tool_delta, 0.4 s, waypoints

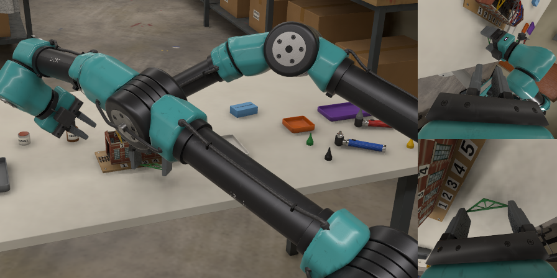R -132 748 1350, -1 100 -1, 93 0 -38, 75. L -273 605 1266, 64 67 37, 55 -74 39, 22. Camera 784, 1 45 90, 100 -1 0

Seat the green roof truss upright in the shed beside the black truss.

R494500471513482436496 L500499500500500501500
